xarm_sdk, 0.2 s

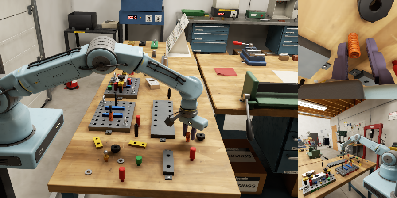R 731 42 21, 0 0 -100, 77 -64 0, 24. Base. Camera 617 -812 600, -4 89 -45, 100 5 2
arm.set_servo_cartesian([731.3, 42.0, 21.2, 179.9, -0.3, 50.4])
arm.set_gripper_position(288)
base.move(0.0, 0.0, 0.0)

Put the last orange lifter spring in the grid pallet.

arm.set_servo_cartesian([731.1, 42.0, 21.2, 180.0, -0.3, 50.4])
arm.set_gripper_position(137)
base.move(0.0, -0.1, 0.0)
